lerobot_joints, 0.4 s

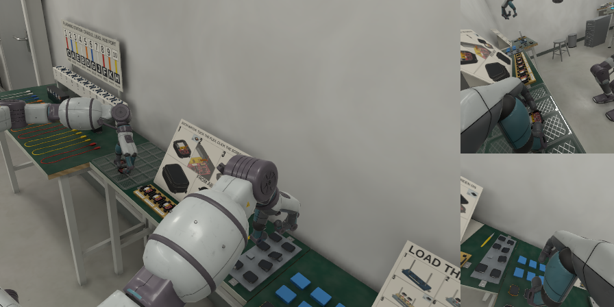R joints 123 73 -68 94 78 -75 21, 787 -514 278, -1 1 -100, 100 0 -1, 22, tips 24 29 133, 25 87 135, 8 55 93. L joints 95 63 -62 92 114 -79 -52, 673 341 18, -26 -4 -97, -19 98 1, 17, tips 25 -31 133, 26 -83 136, 9 -55 81. Torso joints 290. Base. Camera 303 -979 868, 51 71 -49, 83 -55 8
{"right_j1.pos": 123.0, "right_j2.pos": 72.5, "right_j3.pos": -67.7, "right_j4.pos": 94.2, "right_j5.pos": 78.0, "right_j6.pos": -75.1, "right_j7.pos": 21.2, "right_grip.pos": 18, "right_thumb_x.pos": 24.0, "right_thumb_y.pos": 28.8, "right_thumb_z.pos": 133.4, "right_index_x.pos": 25.2, "right_index_y.pos": 87.3, "right_index_z.pos": 135.0, "right_middle_x.pos": 8.3, "right_middle_y.pos": 54.5, "right_middle_z.pos": 92.9, "left_j1.pos": 94.8, "left_j2.pos": 63.3, "left_j3.pos": -62.3, "left_j4.pos": 92.0, "left_j5.pos": 114.5, "left_j6.pos": -79.4, "left_j7.pos": -52.1, "left_grip.pos": 15, "left_thumb_x.pos": 24.5, "left_thumb_y.pos": -31.4, "left_thumb_z.pos": 133.5, "left_index_x.pos": 25.6, "left_index_y.pos": -83.2, "left_index_z.pos": 135.5, "left_middle_x.pos": 9.0, "left_middle_y.pos": -55.4, "left_middle_z.pos": 81.1, "t1.pos": 289.5, "forward.pos": 0.0, "left.pos": 0.0, "turn_left.pos": 0.0}

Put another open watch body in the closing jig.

{"right_j1.pos": 123.0, "right_j2.pos": 72.5, "right_j3.pos": -67.7, "right_j4.pos": 94.2, "right_j5.pos": 78.0, "right_j6.pos": -75.1, "right_j7.pos": 21.2, "right_grip.pos": 19, "right_thumb_x.pos": 24.0, "right_thumb_y.pos": 29.2, "right_thumb_z.pos": 133.1, "right_index_x.pos": 25.2, "right_index_y.pos": 87.3, "right_index_z.pos": 134.9, "right_middle_x.pos": 8.3, "right_middle_y.pos": 53.8, "right_middle_z.pos": 92.9, "left_j1.pos": 94.9, "left_j2.pos": 63.3, "left_j3.pos": -62.3, "left_j4.pos": 92.0, "left_j5.pos": 114.5, "left_j6.pos": -79.4, "left_j7.pos": -52.1, "left_grip.pos": 18, "left_thumb_x.pos": 24.5, "left_thumb_y.pos": -28.4, "left_thumb_z.pos": 133.5, "left_index_x.pos": 24.6, "left_index_y.pos": -87.2, "left_index_z.pos": 135.5, "left_middle_x.pos": 9.0, "left_middle_y.pos": -54.4, "left_middle_z.pos": 85.1, "t1.pos": 289.6, "forward.pos": 0.0, "left.pos": 0.0, "turn_left.pos": 0.0}
